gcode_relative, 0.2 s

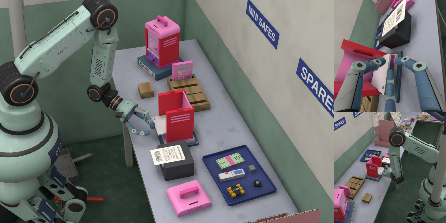R 424 82 878, 83 -40 -39, -35 16 -92, 26, tips 0 -21 146, 18 10 147, -18 10 146. Base. Camera 561 -1177 2057, -4 75 -65, 100 6 0

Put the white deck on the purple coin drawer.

G91 G1 X14.0 Y4.4 Z0.3 A0.0 B0.0 C0.0 S26.1
